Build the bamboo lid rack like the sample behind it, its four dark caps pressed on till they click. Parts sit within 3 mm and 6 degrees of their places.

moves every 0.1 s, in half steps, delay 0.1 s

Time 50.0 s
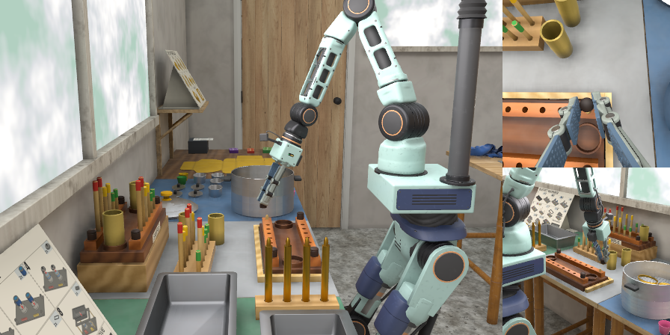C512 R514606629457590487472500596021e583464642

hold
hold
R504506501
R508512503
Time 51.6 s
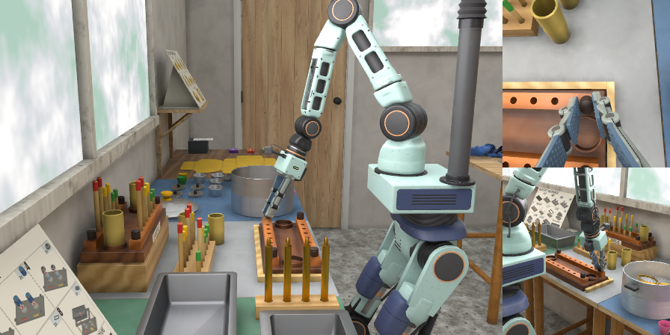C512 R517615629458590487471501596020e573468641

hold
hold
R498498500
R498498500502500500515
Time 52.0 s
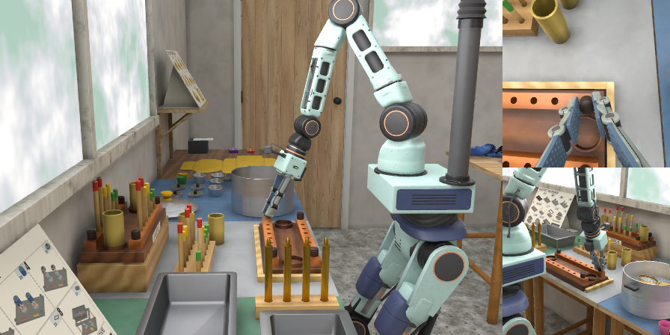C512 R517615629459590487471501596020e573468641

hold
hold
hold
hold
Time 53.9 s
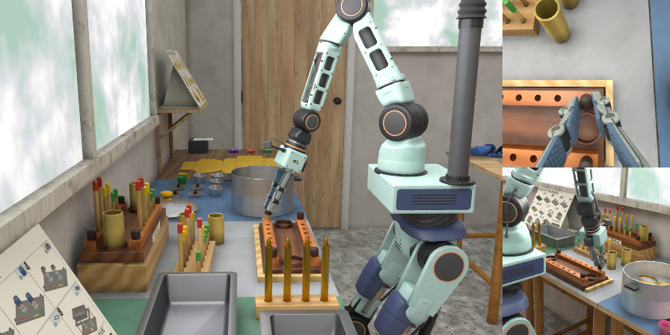C512 R518610629464593489471500596021e579466642

R490490496510500463500
R491490494510498463500
R491490492510498465500
R497494495508500477500
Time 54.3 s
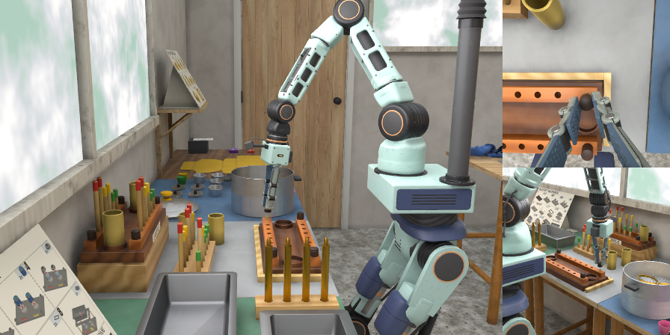C512 R516608629490599496471500596021e576470650

hold
R502500500500500500500
hold
R500502502500500502500
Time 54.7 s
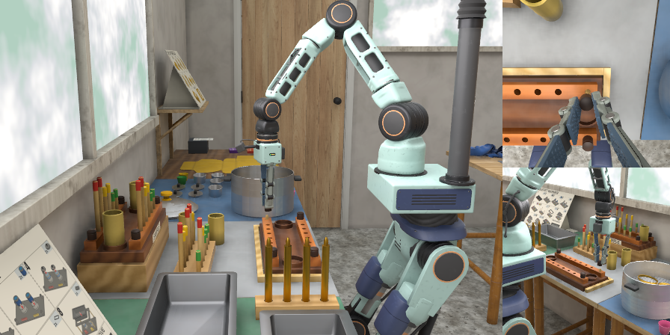C512 R515607628500600500471500596021e571473649

R499508504501500508500
R499516504500500512500
R500526502500500510500
R502534502
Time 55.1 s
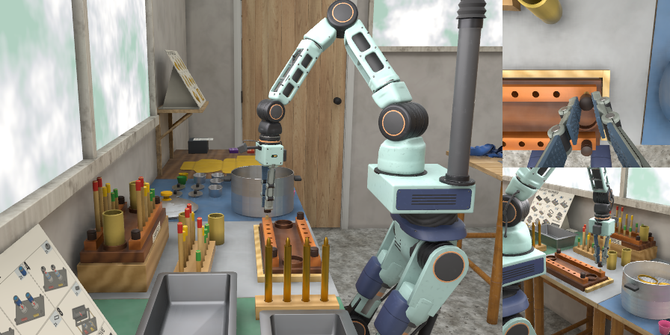C512 R515609629495600500471499596021e572472649

R500532500
R500524500
R500514500
hold
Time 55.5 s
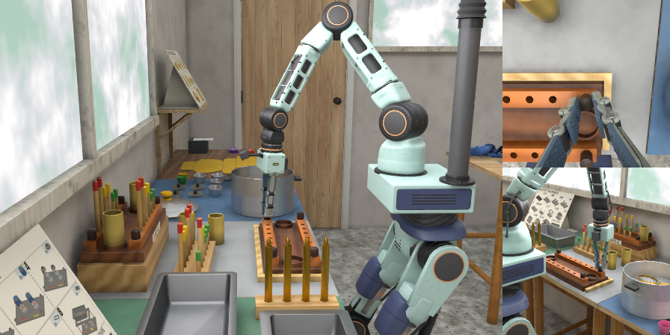C512 R515614629493600500471498596021e568474648

hold
hold
R502502500
R502496500
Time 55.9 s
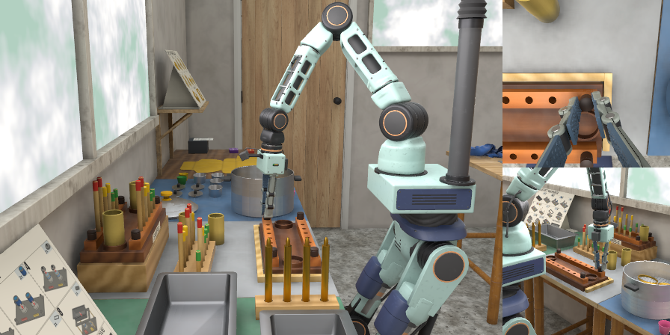C512 R515615629493600500471498596020e568474648

hold
hold
R500496500500500498515
hold
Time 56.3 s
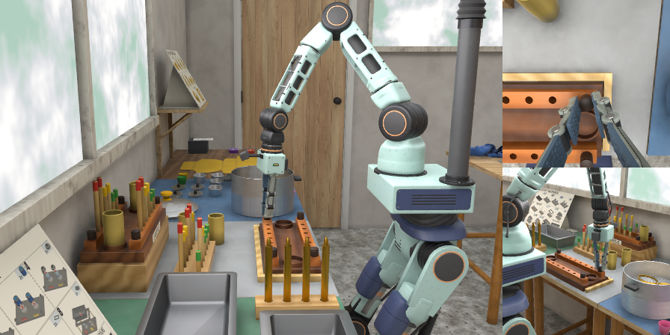C512 R515615629493600500471498596021e568474648

hold
R500500502
hold
hold
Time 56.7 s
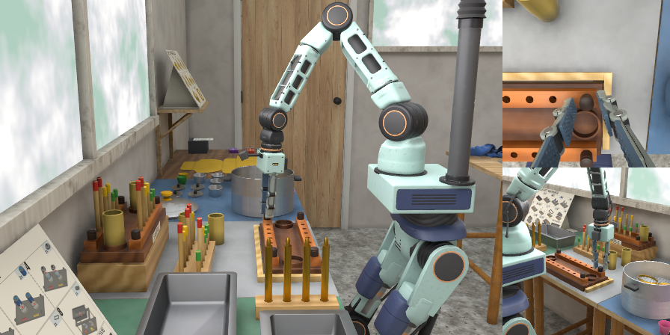C512 R515614629494600500471498596036e568474648

hold
R498458500
R489420496500500500513e553470497
R458428487e520490501
R422460479500500498523
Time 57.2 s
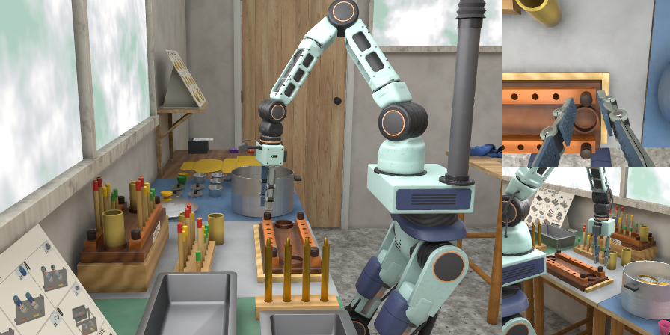C512 R514606629493600500471498596037e574470648

R403480475499498496500
R403486473499498496511
R403488475500500498500
R401488475500500498500
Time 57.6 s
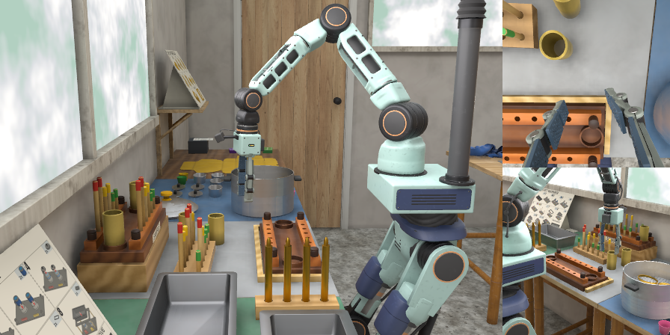C512 R495599624496600500471499596066e564476648

R401488475
R403488475500500500500e436556483
R403486473500500498500e435562479
R403492475
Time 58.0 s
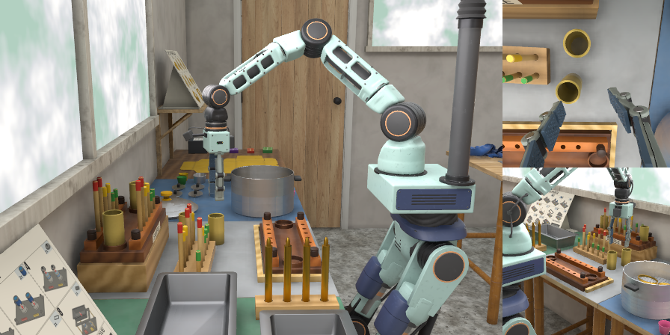C512 R472596618499600500471500596070e546492644

R414518479
R436542485
R463534492502500502500
hold
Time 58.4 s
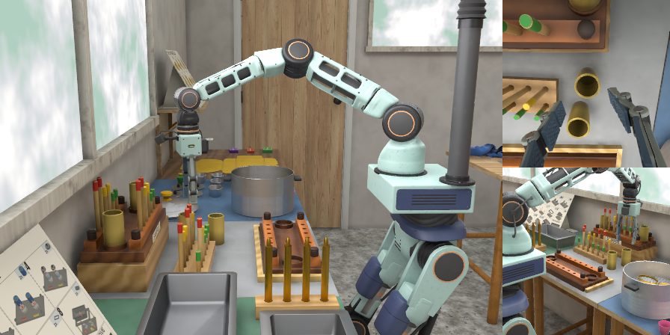C512 R456600614500600500471500596070e536503639

R500498500500500502500
R500498502
hold
R498504500
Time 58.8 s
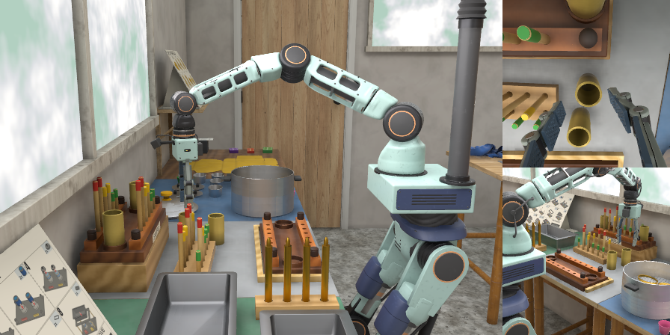C512 R455602614500600500471500596070e535504638

R498526502
R495550505
R495560505
R497554504
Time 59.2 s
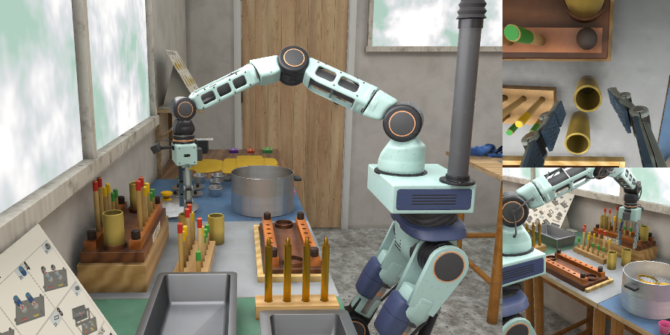C512 R454607614500600500471500596070e534507638

R500532500
hold
hold
R500498500500500500468
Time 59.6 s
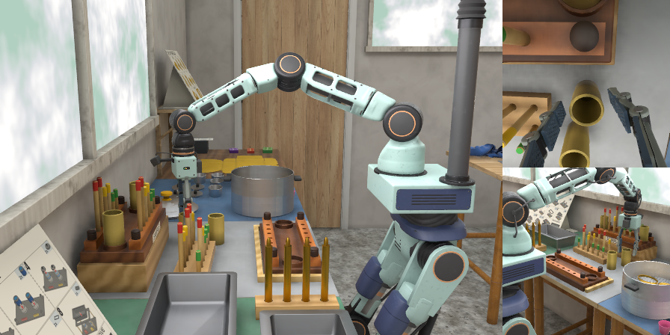C512 R454614615500600500471500596070e532511638

hold
R500500500
hold
hold
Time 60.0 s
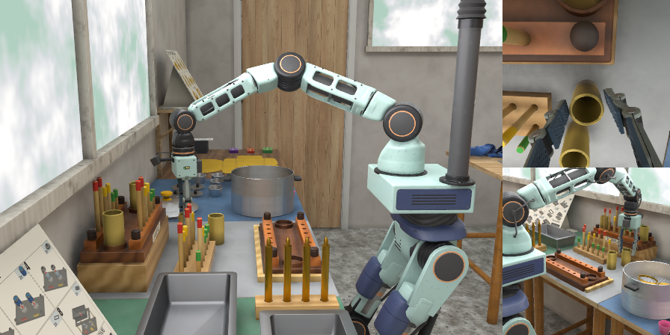C512 R454614615500600500471500596047e532511638

hold
hold
hold
R500460500
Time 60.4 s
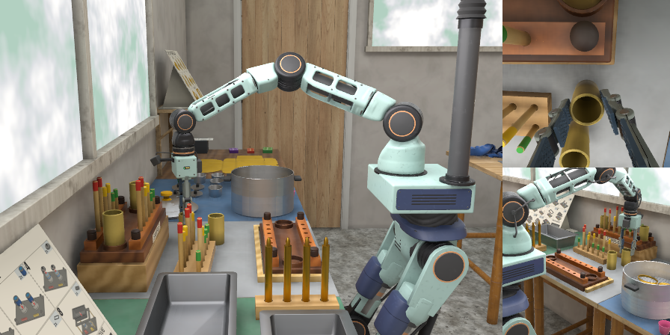C512 R454614615500600500471500596047e532511638

R500420500e518466503
R504398501e522458504
R510400502e526452502
R535412506e539438511
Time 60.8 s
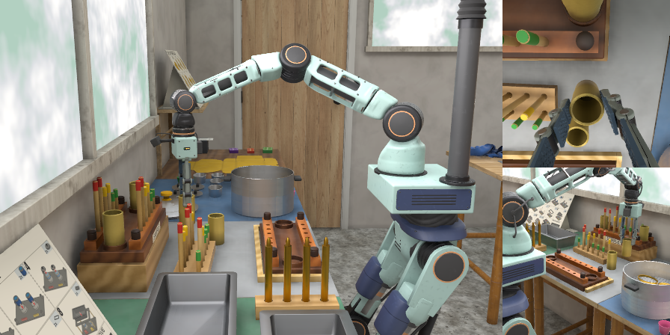C512 R455598615499600500471500596047e535504638

R563432511e557428522
R586458517e568426528
R598480519e574430529
R604492520e575436523
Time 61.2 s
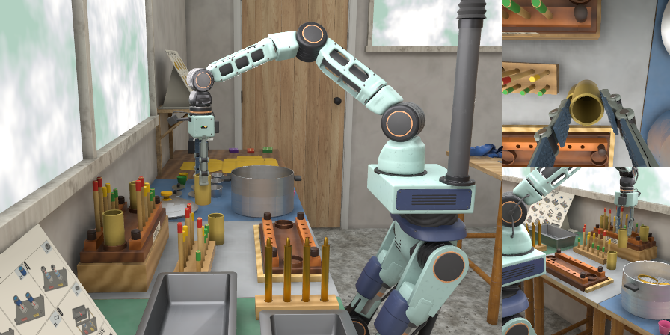C512 R472585618499600500471499596047e552485644

R604496520e574442517
R604496520
R602494519
R602494519
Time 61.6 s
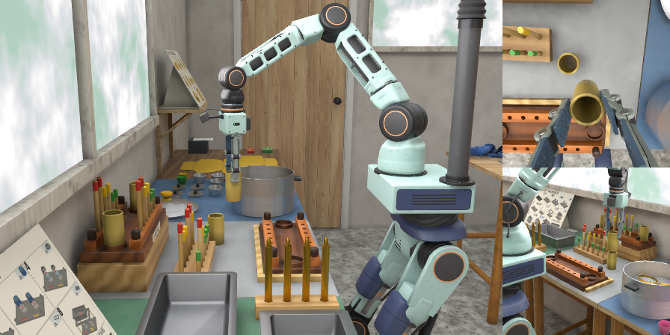C512 R492584622499600500471500596047e565475646

R603494517
R603496517500502498500e581458479
R600502519
R590524517
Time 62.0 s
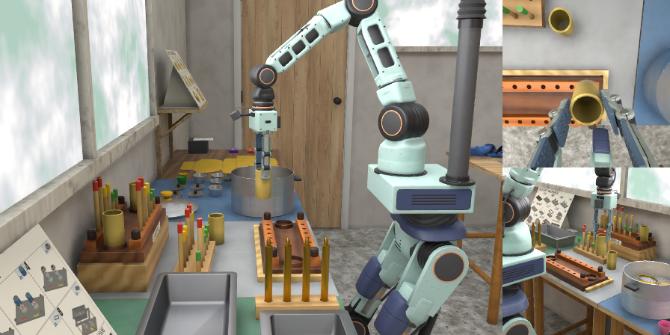C512 R514583626499600500471499596047e583464642

R575550513
R545576510
R517588505
R504560501500500498500
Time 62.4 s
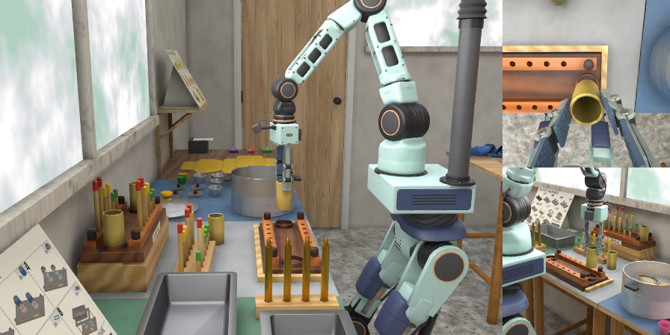C512 R527598628500600500471500596047e586463642

R500520498
hold
hold
hold
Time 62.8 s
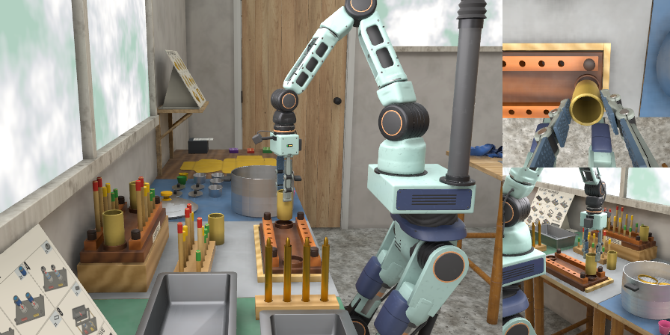C512 R528600628500600500471500596047e583464643

hold
R498510502
R495520503
R495520503
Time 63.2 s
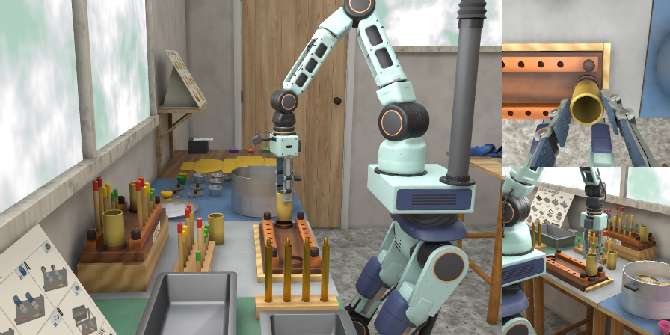C512 R527602628500600500471500596047e583465643

R500516500
hold
R500502500
hold
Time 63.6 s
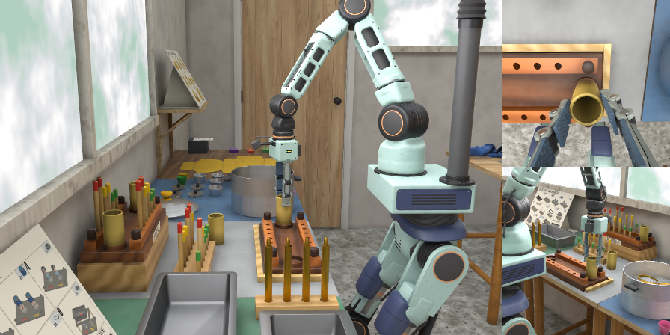C512 R527605629500600500471500596047e580466645

hold
R500502498
R500504498
R500510500
R502516500
R500512500
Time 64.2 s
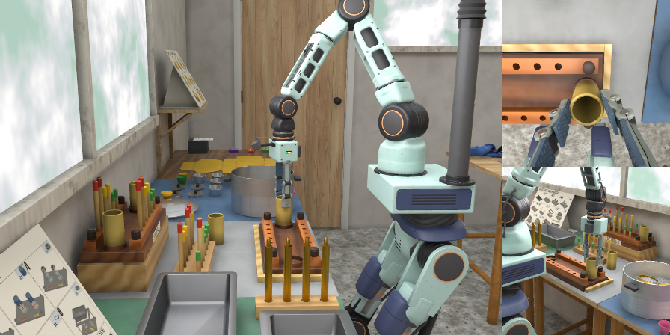C512 R527606628500600500471500596047e579467645

hold
hold
R496496499
R498484500
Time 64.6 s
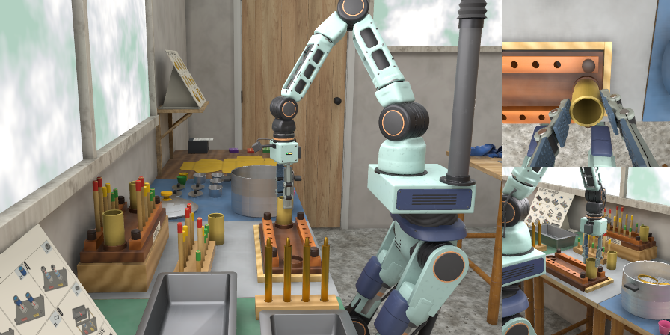C512 R528606628501600500471500596047e578467645

R502474500
R504472501e527488498
R502482500
hold
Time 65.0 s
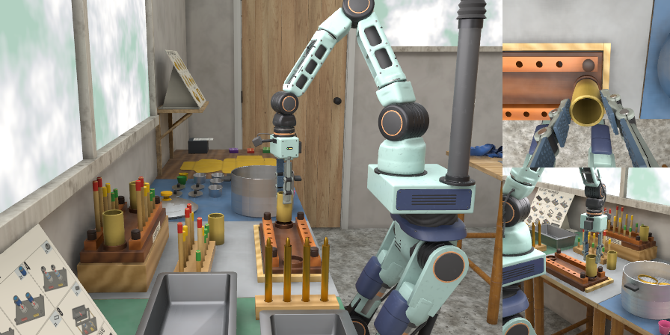C512 R528602628500600500471500596047e583465644

hold
hold
R496510499
R492520499
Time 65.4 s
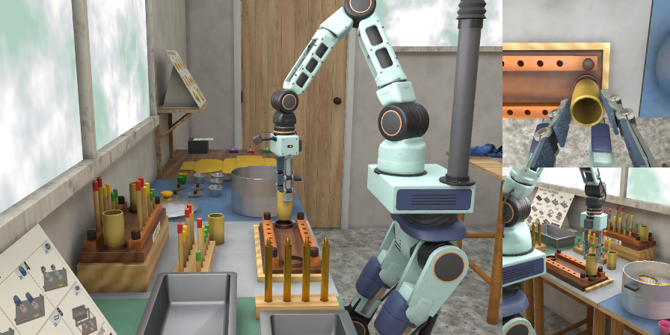C512 R528601628500600500471500596047e583465644

R494524499
R498518502
R500510500
hold
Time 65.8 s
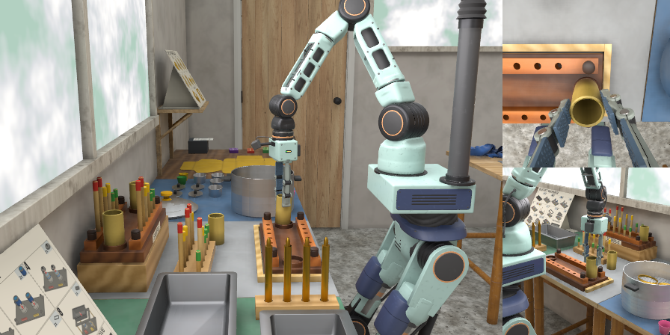C512 R527605628500600500471500596047e579467646

hold
R498506500
R498504500
R498490500
R500478500
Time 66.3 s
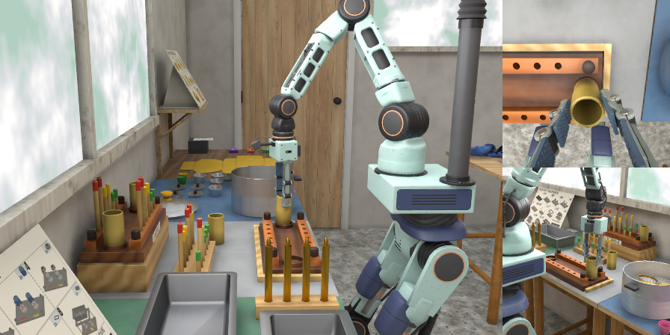C512 R527605628500600500471500596047e580467645

R502480500
hold
R500500500
hold
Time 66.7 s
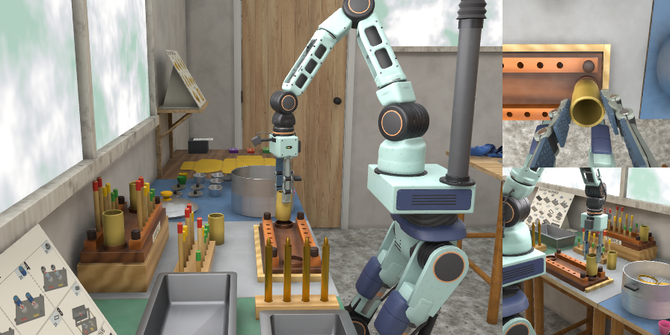C512 R527602628500600500471500596047e582465644

hold
R500508500501500494500
R498516500502500488500
R496518499502500490500
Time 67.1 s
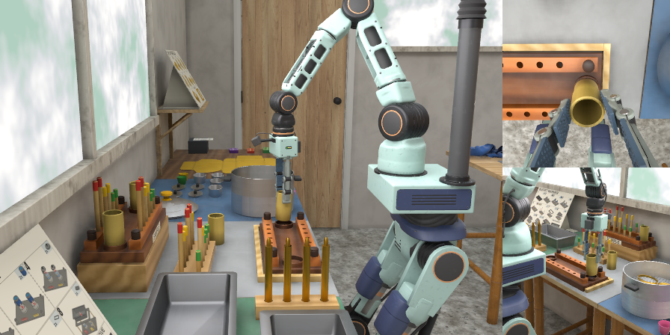C512 R527603628503600501471500596047e579467646

R498516500
hold
R502502500
hold
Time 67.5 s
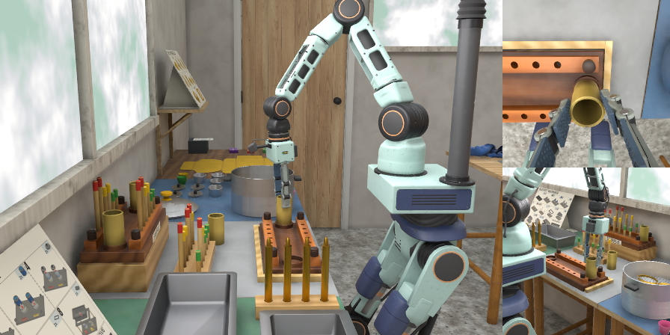C512 R527606628506600501471501596047e576469646

hold
R500502502
R500504502
R500510500
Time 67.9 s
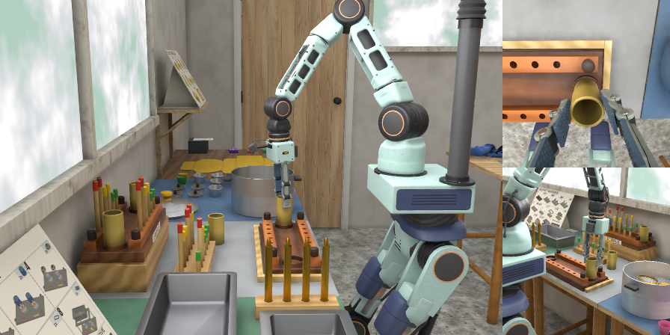C512 R527606628506600501471501596047e576469647

R500514500
R500510500
hold
hold
R500502500500500500515
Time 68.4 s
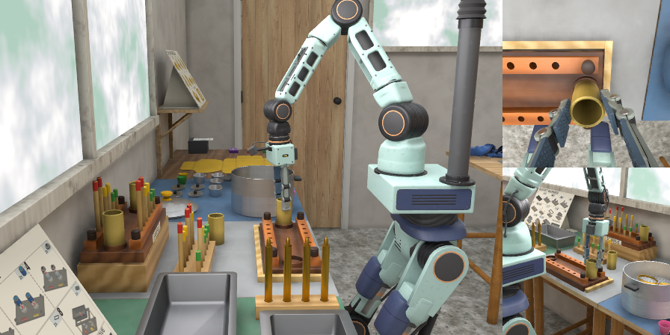C512 R527608628506600501471500596047e575470647

hold
hold
hold
hold
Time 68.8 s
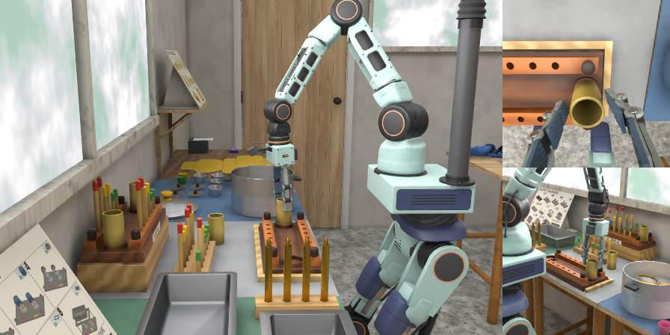C512 R527608628506600501471500596062e574470647

hold
R500454500
R494412497500500500503
R466416486e533480483
R431452474500500502506e483508503
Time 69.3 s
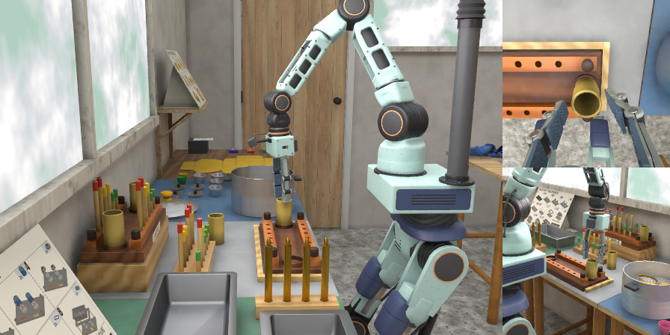C512 R526599628505600502471500596063e581465644

R406482466
R397498460498500502500
R395506460497498504500
R393506460499500506500
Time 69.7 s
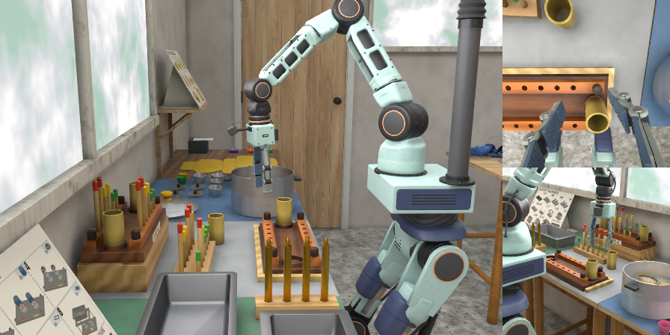C512 R509593622505600501471500596069e572470645

R395504460499500506500
R397510462499500506500
R414534469e431558488
R433554474e441558492
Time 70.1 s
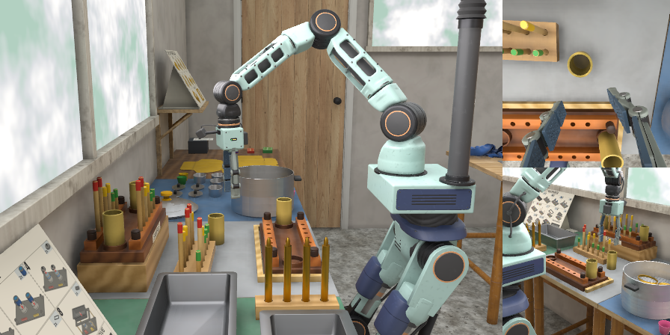C512 R486594613502600500471501596069e555481643

R462540487499500504500
R487514496
hold
hold
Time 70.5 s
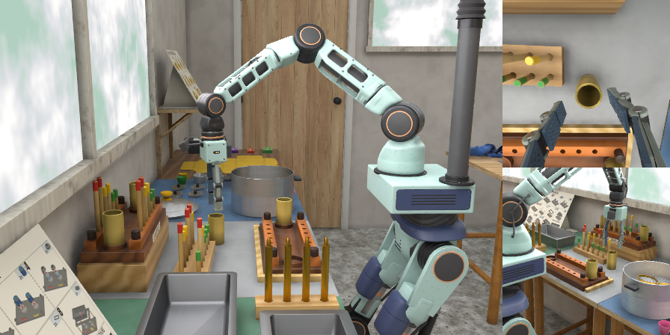C512 R476602610501600500471501596069e546490641

R499524504
R499548504
R499558504
R499552504
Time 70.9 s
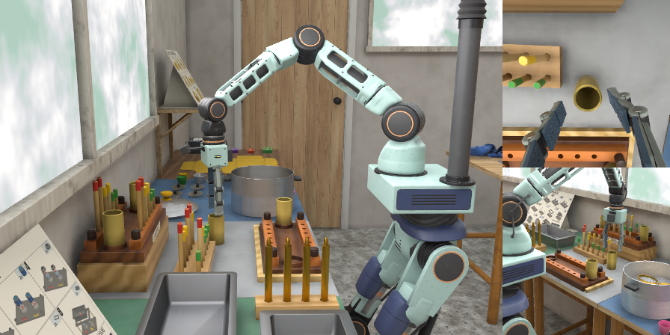C512 R476607610501600500471500596069e545492642

R500530502
hold
hold
R500498500502500500470
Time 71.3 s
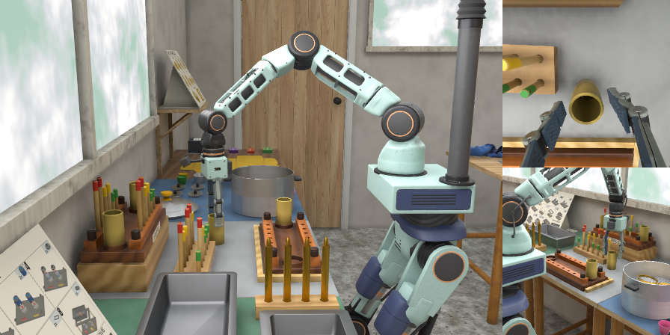C512 R476614611501600500471501596069e542495642

R500500500
R500500500500500500500
hold
hold
